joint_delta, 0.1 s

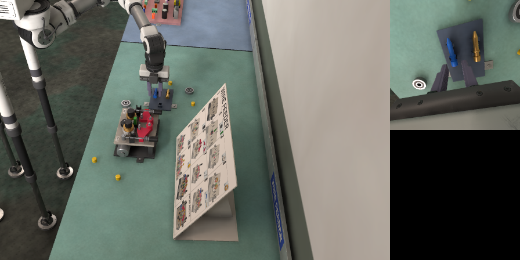R joints -51 104 97 115 80 78 -153, 685 -49 40, 1 0 -100, 100 0 1, 30. Torso joints 568. Base. Camera 832 -1269 1016, 2 72 -69, 100 4 7

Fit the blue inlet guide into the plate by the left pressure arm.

R503492514501514490496500
